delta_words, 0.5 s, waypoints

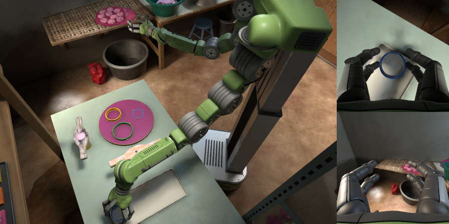R -219 790 1316, -75 0 66, 66 0 75, 69, tips 18 -43 147, 18 43 146, -18 42 146, -18 -42 146. L -218 1008 205, -26 86 -43, -86 0 51, 56, tips 18 36 146, 18 -36 147, -18 -39 146, -18 39 147. Base. Camera 1071, 0 80 60, 100 0 0

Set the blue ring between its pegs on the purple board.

R right 0 tipaway 0 open 1t500500500i500500500m500500500r500500500 L right 1 up 19 away 15 cw 1 open 1t500500500i500500500m500508499r500490499 B500500500
